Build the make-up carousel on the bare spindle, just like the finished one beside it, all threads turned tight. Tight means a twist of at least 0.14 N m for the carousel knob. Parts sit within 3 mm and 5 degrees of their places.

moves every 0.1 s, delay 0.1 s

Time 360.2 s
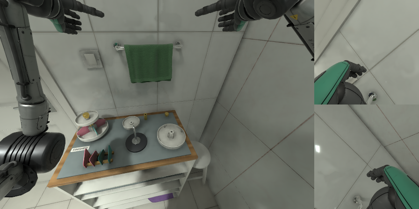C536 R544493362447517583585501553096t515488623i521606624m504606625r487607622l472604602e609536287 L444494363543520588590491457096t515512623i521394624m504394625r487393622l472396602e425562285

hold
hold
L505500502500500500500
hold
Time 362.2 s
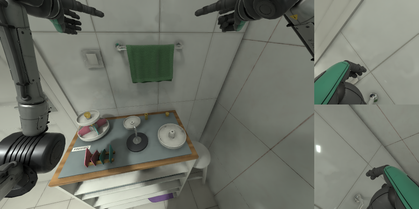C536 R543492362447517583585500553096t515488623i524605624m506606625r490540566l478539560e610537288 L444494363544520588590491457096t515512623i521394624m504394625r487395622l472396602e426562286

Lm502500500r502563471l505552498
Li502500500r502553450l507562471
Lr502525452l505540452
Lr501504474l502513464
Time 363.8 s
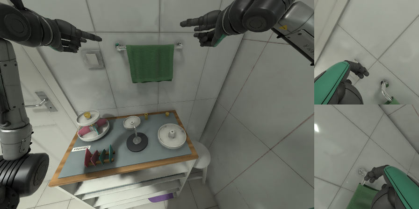C536 R523506361421511560559537571071t515504625i524588626m506592625r490540566l478539560e613534285 L442515355559532574578500437070t515496624i524412626m506409625r490460566l479461560e414577272

R450531482474476536500t500504500i500497500m500495500 L497559476494523514500t500487500i500511500m500512500
R456524479472479537500t500504500i500499500m500499500 L497559476494522514500t500487500i500511500m500512500
R462519479470481537500t500511500i500496500m500496500r500501498l501500498 L497559477494522514500t500489500i500512500m500512500
R468513479468484537500t500501500i500501500m500499500r500501500l501500500 L496559478494522514500t500491500i500511500m500512500
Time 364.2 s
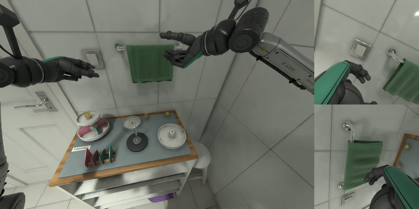C536 R504516352408483536507581558061t515510624i524585626m506587625r490540565l478539559e612541285 L441540344571551550554507416040t515481624i524427626m506424625r490460566l479461560e406589253

R474508481467486537500i500501500m500498500r500500501 L496559478495522513500t500492500i500506500m500505500
R480503483466488536500t500496500i500501500l500500501 L497559478495522513500t500497500i500503500m500505500
R486500487465490535500e499515498 L497559477494522514500t500497500
R491498491464491535500e499515497 L498559478494522514500t500497499i499503499m500503499
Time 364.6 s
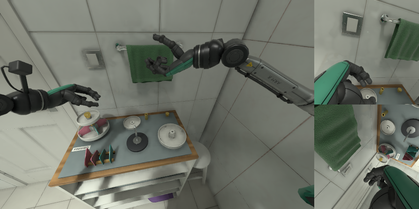C536 R496516345419455537456589511062t515508624i524585626m506586625r490540566l479539560e611548285 L440565334571567523524508403027t515475625i524433626m506432625r490460566l479461560e402593237

R496497496463492534500 L498560478494521514500t500499500i500501500m501501500
R500498501462494533500 L498560478494521513500t500499500
R504499506462495533500 L498558478495521513500i500499500
R508501510461496532500 L499540485496515509500
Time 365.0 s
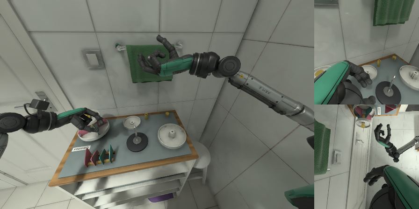C536 R496515346439447559421552466062t515508624i524585626m506586625r490540566l479539560e610556283 L439591324560580497493502400024t515473624i524434626m507433625r490460566l479461560e400593227

R511505514461497532500 L499517493498507505500
R514509517461498531500
R516513520460499531500
R518518522460500531500
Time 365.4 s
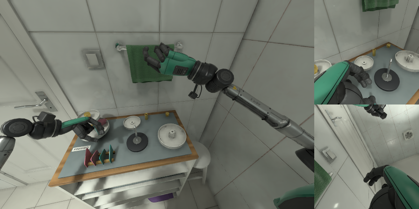C536 R502519353458466584413489452062t515508624i524585626m506586625r490540566l479539560e608566280 L438595322557582492487500401024t515473624i523434625m507433625r490460566l479461560e399593226

R519524523460502530500
R520531524460503530500
R520536523460504530500
R521542521459505529500
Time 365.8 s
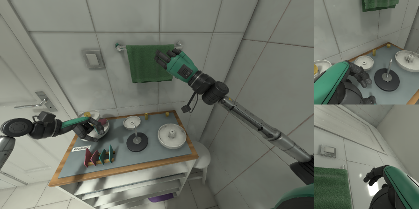C536 R511533364468503595430432479062t515508624i524585626m506586625r490540566l479539560e606575275 L438595322557582492487500401024t515473624i523434625m507433625r490460566l479461560e399593226

R521547519459506529500
R521553515459507528500
R520559511459509527500
R519562506460510526500
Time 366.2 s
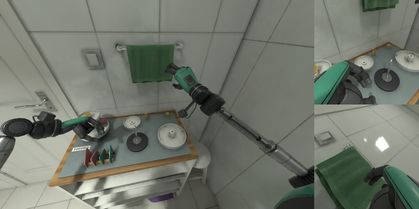C536 R519556370467545583463413532062t515508624i524585626m506586625r490540566l479539560e605581269 L438595322557582492487500401024t515473624i523434625m507433625r490460566l479461560e399593226

R518565500460511525500e498512484
R516565494461512524500e499510484
R515565488461513522500e499509485
R513564481462514520500e497510484
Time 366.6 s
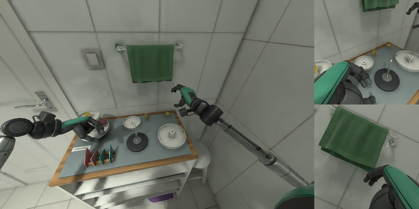C536 R526584367458572556500439579062t515508624i524585626m506586625r490540566l479539560e605586262 L438595322557582492487500401024t515473624i523434625m507433625r490460566l479461560e399593226

R512563476462514518500e497509484 L500500500
R510561470463515516500e497509484
R509558467464515514500e497508484
R505539475475510509500
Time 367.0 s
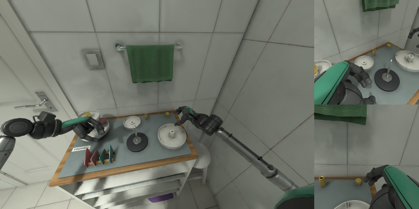C536 R530610354447582524528490595062t515508624i524585626m506586625r490540566l479539560e603590255 L438595322557582492487500401024t515473624i523434625m507433625r490460566l479461560e399593226

R502516489489504504500
hold
hold
hold
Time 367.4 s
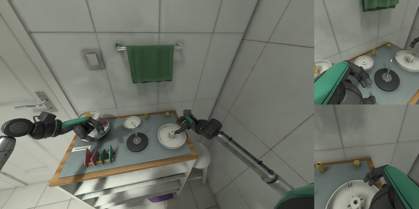C536 R530614351445582518532501595062t515508624i524585626m506586625r490540566l479539560e603590254 L438595322557582492487500401024t515473624i523434625m507433625r490460566l479461560e399593226

hold
R501499500
hold
R501499501
hold
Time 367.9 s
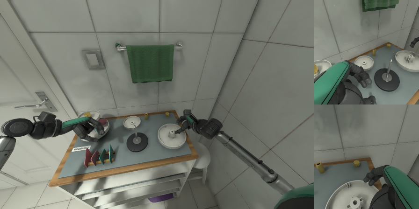C536 R530614351445582518532500595062t515508624i524585626m506586625r490540566l479539560e603590254 L438595322557582492487500401024t515473624i523434625m507433625r490460566l479461560e399593226

hold
hold
R500503498t500504500i500496500m500495500
R500508496t500505500
R498513496i500496500m500495500
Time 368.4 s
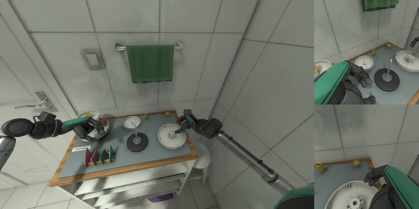C536 R531615351445582518532500595058t515510625i524583626m506583625r490540566l479539560e603590253 L438595322557582492487500401024t515473624i523434625m507433625r490460566l479461560e399593226

R495515498t500504500i500495500m500495500
R492517500t500504500i500495500m500495500
R491518501t500504500i500495500m500495500
R490516502t500504500i500494500m500495500
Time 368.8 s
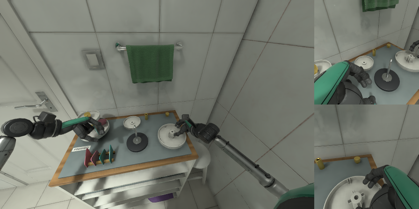C536 R528621350445582518532500595047t515515625i524577626m506577625r490540566l479539560e600593252 L438595322557582492487500401024t515473624i523434625m507433625r490460566l479461560e399593226

R491513503t500504500i500494500m500495500
R493510503t500504500i500494500m500495500
R496507502t500504500i500494500m500495500
R498503500t500504500i500494500m500495500
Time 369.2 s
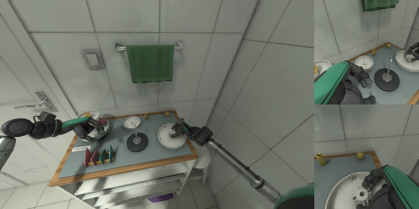C536 R525627351445582518532500595036t515520625i524570626m506570625r490540566l479539560e597596252 L438595322557582492487500401024t515473624i523434625m507433625r490460566l479461560e399593226

Rt500505500i500494500m500495500
Rt500505500i500494500m500495500
R500500500t500501500i500498500m500499500
Rt501514496i499493497m500494497r500500498l500500499
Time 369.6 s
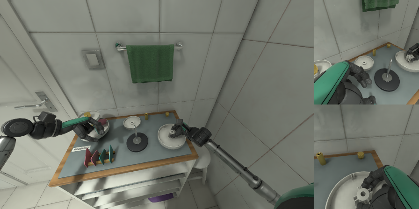C536 R525627351445582518532500595028t515522625i524565626m506566626r490540566l479539560e597596252 L438595322557582492487500401024t515473624i523434625m507433625r490460566l479461560e399593226

Rt502527491i498487495m500488494r500500497l501500497
Rt503536486i497482493m499484492r500500497
Rr500500497l501501497
R500497500i498482494m499483493r500500497
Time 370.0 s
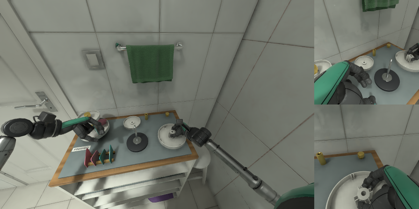C536 R525627351445582518532500595024t515526624i523564625m506565625r490540563l479539557e597596252 L438595322557582492487500401024t515473624i523434625m507433625r490460566l479461560e399593226

R499485499r500500497l500500498
R496470499r500500497l500500498
R489457498e499497516
R481452496500501500500t505533487r500501497l500501498e493499522
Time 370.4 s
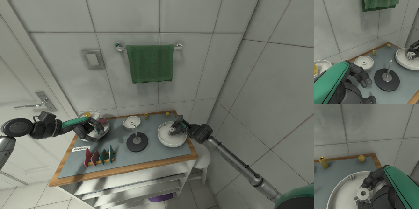C536 R523617351445582518532500595023t514526624i524563625m507565625r490540560l479540554e597595255 L438595322557582492487500401024t515473624i523434625m507433625r490460566l479461560e399593226

R476450495
R474449495500501500500
R474449495m498482492r500501498l500501498
R474451495500501500500
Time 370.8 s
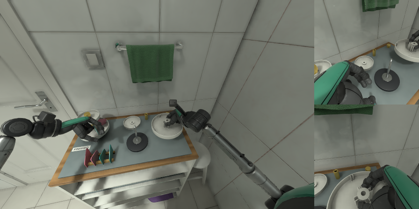C536 R513596349446582519534500594023t514526624i524563625m507565625r490541557l478541552e589596267 L438595322557582492487500401024t515473624i523434625m507433625r490460566l479461560e399593226

R470457495
R465466494t506533487r499502499
R459482492
R454496491e466500518
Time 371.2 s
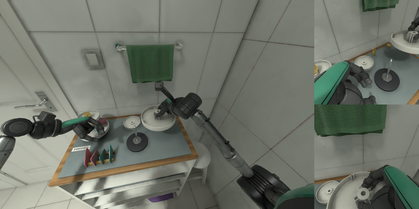C536 R499583346446582520534500594024t516526624i524563625m505565625r490543556l478542551e576595279 L438595322557582492487500401024t515473624i523434625m507433625r490460566l479461560e399593226

R452503491e466500513
R453504491e465500510
R460506492e470500506
R468508493500501500500e477501503
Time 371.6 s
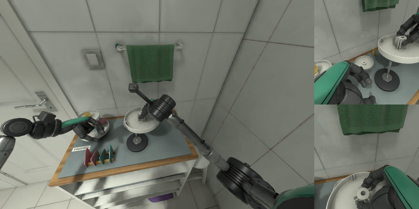C536 R480585343446582520535500594024t516526624i524563625m505565625r490543556l478542551e562595283 L438595322557582492487500401024t515473624i523434625m507433625r490460566l479461560e399593226

R480510496
R489510498
R497507499
hold
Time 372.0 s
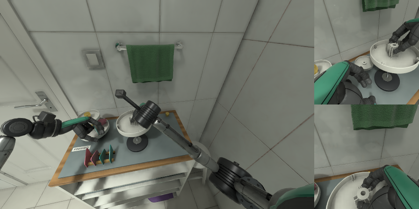C536 R474589342447582520535500593024t516526624i524563625m505565625r490543556l478542551e558596283 L438595322557582492487500401024t515473624i523434625m507433625r490460566l479461560e399593226

hold
hold
R500503498503500503500
R500508496505500505500t503533487m500483492
R501510496504500504500
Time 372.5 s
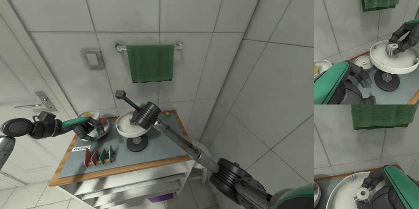C536 R474590341444580522535498593024t516526624i524563625m505565625r490543556l478542551e561597280 L438595322557582492487500401024t515473624i523434625m507433625r490460566l479461560e399593226

R501508499
R500507500
R500507500
R501505500
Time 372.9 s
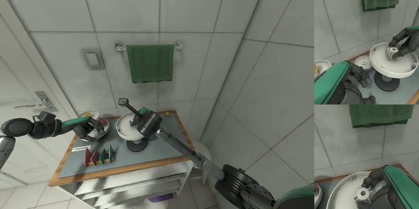C536 R474593341442578524535497594023t515526624i524563625m507565625r490543556l478542551e563599278 L438595322557582492487500401024t515473624i523434625m507433625r490460566l479461560e399593226

R501501500
hold
hold
R500516500
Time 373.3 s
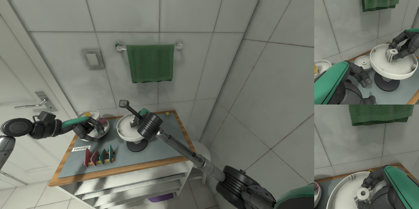C536 R475594341443578524535497593023t515526624i524563625m507565625r490543556l478542551e563599278 L438595322557582492487500401024t515473624i523434625m507433625r490460566l479461560e399593226

R500534500e511505488
R501545500e513506485
R501543500e511506486
R501543500e508506486
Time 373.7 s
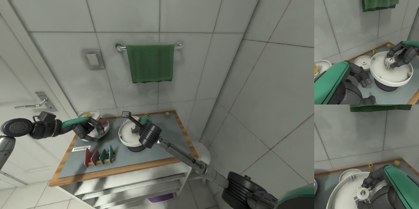C536 R474610341442578524535497594023t515526624i524563625m507565625r490543556l478542551e567601273 L438595322557582492487500401024t515473624i523434625m507433625r490460566l479461560e399593226

R500541500e506505488
R500530500
R501517500
R501506500
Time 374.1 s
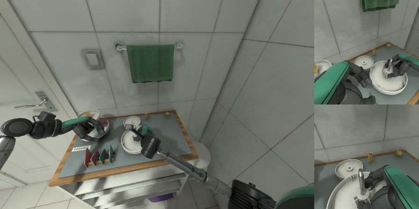C536 R474622341442578524535497594023t516526624i524563625m507564625r490543556l478542551e569603269 L438595322557582492487500401024t515473624i523434625m507433625r490460566l479461560e399593226

hold
R500503500
hold
Rt503526492i498487496m499487494 L500501501500503500500
Rt501509498i499495499m499495498 L499507500502517502500
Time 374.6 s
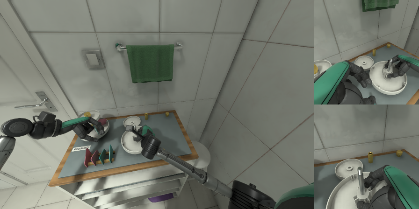C536 R474622341442578524535497594023t516526624i524563625m507565625r490543556l478542551e569603269 L438595322557582492487500401024t515473624i523434625m507433625r490460566l479461560e399593227

R499502500t500499500i500501500m500501500 L498513500504533505500
Rt499499500i500501500m500501500 L497516500506542506500e498491534
R500500500t499499500i500502500m500502500 L497516500506544506500e502490538
R502490499t500499500i500502500m500502500 L499516498506544506500
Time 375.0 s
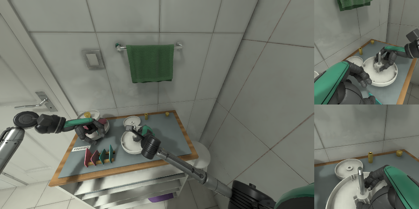C536 R474622341442578524535497593028t516523624i524565626m507566625r490543556l478542551e569603269 L437601321543586474444503417024t515473624i523434625m507433625r490460566l479461560e398589239

R505477498t500496500i500507500m500506500r500499501l500499501 L499515497506544506500
R513469495500498500500t499490500i500512500m500511500r500499502 L500516497506544506500e498478535
R524467492500494499500t499491500i500512500m499511500r500498506l501498505 L500515497506541506500e492472530
R537472493499482498500t499495500m499507500r500499504l501499504e553479506 L499510498504526504500e492479518
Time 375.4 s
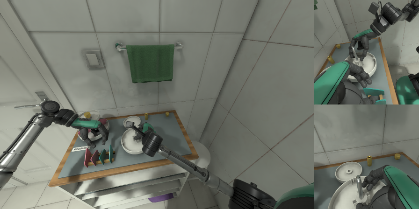C536 R478613339442578523534497594044t516517624i524575626m507575626r490542557l478541552e574601270 L436608319515591462406502466024t515473624i523434625m507433625r490460566l479461560e398581253

R545476495499471498500r500497504e572463507 L499504499502510502500
R548479495499465498500r500498503l501499503
R547479495499463498500r500499503
R545480496499464497500l501499502
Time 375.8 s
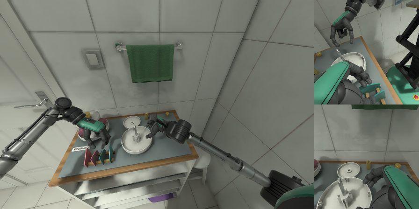C536 R495605336441580498494498600051t515514624i524580626m506580626r490539563l479539557e602583272 L435610319506593463402500482024t515473624i523434625m507433625r490460566l479461560e397578255

R545480498499465497500r500500502l500500502e537455497
R534483499499473499500r500501502e519475496
R517490499499485501500
R505497500
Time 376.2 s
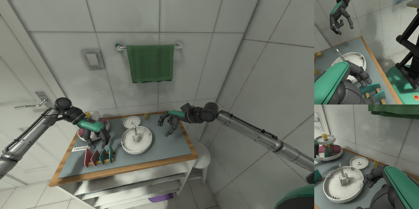C536 R511598334449582474454500589051t515514624i524580626m506580626r490540566l479539559e612570271 L435610319507593463402500482024t515473624i523434625m507433625r490460566l479461560e397579254

hold
hold
hold
L501507497t500497500i500502500m500503500
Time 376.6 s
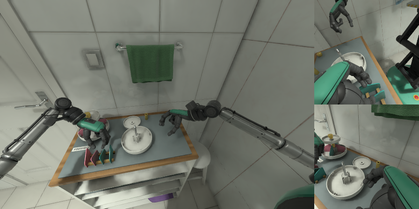C536 R512598334449582472452500588051t515514624i524580626m506580626r490540566l479539559e612570271 L435610319507593463402500482024t515473624i523434625m507433625r490460566l479461560e397579254

L502514494t500495500i500504500m500505500
L502518492500499500500t500495500i500504500m500505500
L501517493t500496500i500505500m500506500
L501515494t500496500i500505500m500506500
